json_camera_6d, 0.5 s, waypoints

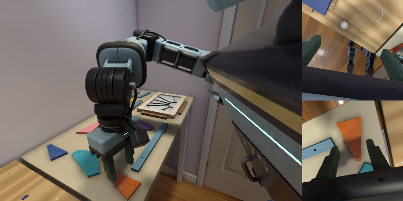R -74 165 333, 1 93 37, -57 31 -77, 50. L -217 60 30, 1 93 37, 9 -37 92, 110. Base. Camera 336, -1 -93 -37
{"right": {"position": [-0.074, 0.165, 0.333], "rotation": [0.825, 0.200, -0.529, -0.566, 0.306, -0.766], "gripper": 0.050}, "left": {"position": [-0.217, 0.060, 0.030], "rotation": [-0.996, -0.023, 0.087, 0.090, -0.374, 0.923], "gripper": 0.110}, "base": [0.000, 0.000, 0.000]}

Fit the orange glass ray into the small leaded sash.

{"right": {"position": [-0.081, 0.178, 0.343], "rotation": [0.823, 0.201, -0.531, -0.567, 0.305, -0.765], "gripper": 0.050}, "left": {"position": [-0.217, 0.060, 0.030], "rotation": [-0.996, -0.023, 0.087, 0.089, -0.375, 0.923], "gripper": 0.110}, "base": [0.000, 0.000, 0.000]}
